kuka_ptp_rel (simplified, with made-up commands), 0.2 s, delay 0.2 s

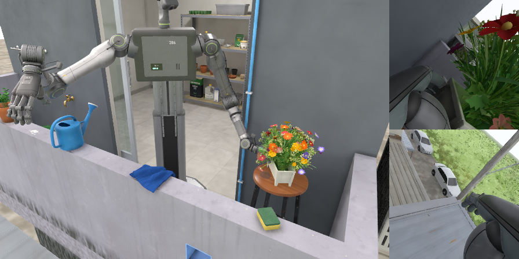R joints 38 54 98 51 -95 17, 688 -494 1258, 0 0 -100, 100 0 0, 114, tips 18 -42 127, 25 152 127, 5 153 128, -15 153 124, -36 148 101. L joints -15 22 62 70 42 56, 411 652 816, 99 12 -9, 12 -99 0, 92, tips 18 6 148, 24 -112 151, 4 -97 149, -15 -103 145, -33 -106 130. Torso joints 916. Camera 1701 44 1665, -90 7 -44, 8 100 0

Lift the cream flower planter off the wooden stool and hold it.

R: PTP_REL {A1 -0.31, A2 -1.12, A3 0.98, A4 1.53, A5 1.22, A6 3.04}
R: SET_thumb({thumb_x 0.0, thumb_y 3.0, thumb_z 1.7})
R: SET_index({index_x 0.0, index_y -0.2, index_z -2.1})
R: SET_middle({middle_x 0.0, middle_y 1.7, middle_z -4.0})
R: SET_ring({ring_x 0.0, ring_y -1.4, ring_z 1.8})
R: SET_little({little_x 0.2, little_y -1.8, little_z 1.6})
L: PTP_REL {A1 -1.70, A2 -0.81, A3 6.43, A4 0.39, A5 -3.09, A6 -3.99}
L: GRIP(77.1)
